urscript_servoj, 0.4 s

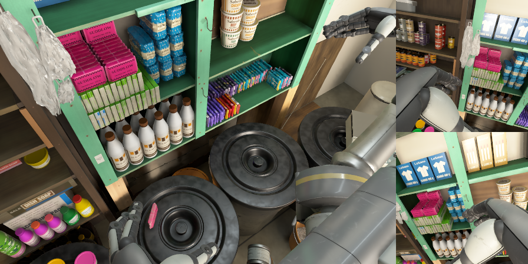R joints 88 130 11 109 -56 97 -88, 208 -362 1478, 72 41 -56, 51 -86 3, 81, tips 13 -10 103, 18 89 104, 3 90 105, -11 90 102, -24 88 86. L joints 127 37 -39 101 -77 89 -97, 448 47 1462, -15 -74 -66, -97 23 -5, 81, tips 13 10 103, 18 -89 104, 3 -89 105, -11 -90 102, -24 -88 86. Torso joints 213. Camera 405 136 1772, 10 -60 -79, -98 -19 2
servoj([1.5407, 2.2656, 0.1924, 1.9021, -0.9829, 1.6980, -1.5350]) # right
rq_move(0) # right
set_thumb([0.013, -0.010, 0.103]) # right
set_index([0.018, 0.089, 0.104]) # right
set_middle([0.003, 0.090, 0.105]) # right
set_ring([-0.011, 0.090, 0.102]) # right
set_little([-0.024, 0.088, 0.086]) # right
servoj([2.2177, 0.6436, -0.6760, 1.7693, -1.3352, 1.5589, -1.6911]) # left
rq_move(0) # left
set_thumb([0.013, 0.010, 0.103]) # left
set_index([0.018, -0.089, 0.104]) # left
set_middle([0.003, -0.089, 0.105]) # left
set_ring([-0.011, -0.090, 0.102]) # left
set_little([-0.024, -0.088, 0.086]) # left
set_torso([0.213])

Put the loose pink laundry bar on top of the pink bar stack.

servoj([1.5391, 2.2020, 0.1438, 1.9224, -1.0201, 1.6801, -1.5509]) # right
rq_move(14) # right
set_thumb([0.013, -0.003, 0.104]) # right
set_index([0.018, 0.082, 0.105]) # right
set_middle([0.003, 0.083, 0.105]) # right
set_ring([-0.011, 0.083, 0.102]) # right
set_little([-0.024, 0.083, 0.089]) # right
servoj([2.2172, 0.6414, -0.6779, 1.7672, -1.3372, 1.5583, -1.6921]) # left
